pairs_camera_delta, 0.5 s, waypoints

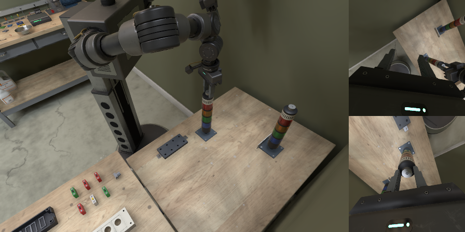R 148 -104 859, 8 67 74, -39 -66 64, 34. L 194 -427 888, 46 63 62, -11 73 -67, 62. Base. Camera 862, -8 -67 -73

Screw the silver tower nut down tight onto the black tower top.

R: position x=+0 y=-1 z=+0 rotation rx=-5.2 ry=-44.3 rz=-48.7 | L: position x=+0 y=+0 z=+0 | base forward=+0 left=+0 turn_left=+0.0
